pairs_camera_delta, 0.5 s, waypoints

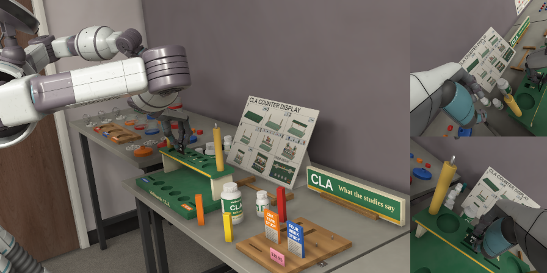R -95 29 1873, 19 93 32, 80 -34 50, 0, tips 22 47 153, 34 68 155, 9 66 154. L -163 -172 2030, 10 95 29, -99 11 1, 26, tips 22 -35 153, 34 -81 155, 9 -81 154. Base. Camera 744, -10 -95 -29

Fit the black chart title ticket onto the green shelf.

R: position x=+1 y=+8 z=+2 rotation rx=-0.6 ry=+0.3 rz=+1.1 thumb thumb_x=+1 thumb_y=+12 thumb_z=-4 index index_x=-1 index_y=-4 index_z=-1 middle middle_x=-1 middle_y=-6 middle_z=-3 | L: position x=+0 y=+0 z=+0 grip=-1 thumb thumb_x=+0 thumb_y=+0 thumb_z=+0 index index_x=+0 index_y=+0 index_z=+0 middle middle_x=+0 middle_y=+0 middle_z=+0 | base forward=+0 left=+0 turn_left=+0.0
